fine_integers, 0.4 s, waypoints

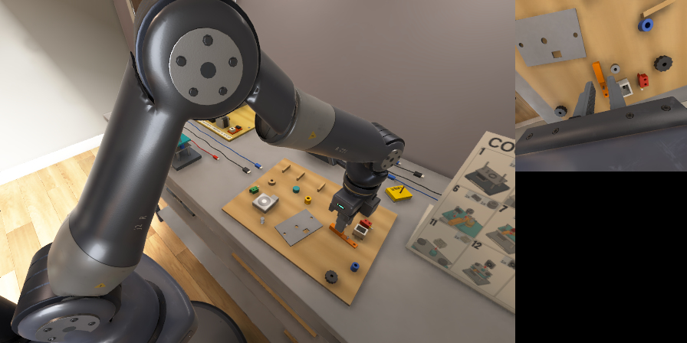R 491 -268 55, 0 0 -100, 97 -23 0, 22. Base. Camera 99 -297 522, 60 44 -67, 59 -81 0
49136,-26826,5451,-24652,-19425,-10,2250,0,0,0

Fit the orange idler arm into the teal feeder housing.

49019,-26664,2851,-24611,-19381,22,2250,3,-6,1
